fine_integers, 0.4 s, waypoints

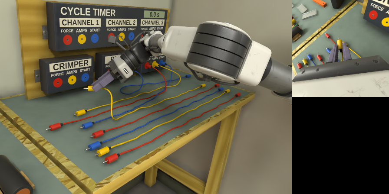R 851 44 108, 62 45 -64, 58 -82 -1, 15. Base. Camera 474 673 378, 29 -88 -38, -93 -35 9
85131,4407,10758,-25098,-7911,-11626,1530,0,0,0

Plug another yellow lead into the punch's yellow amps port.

84769,-10653,10192,-27718,-2221,-12833,34,18,-13,-2
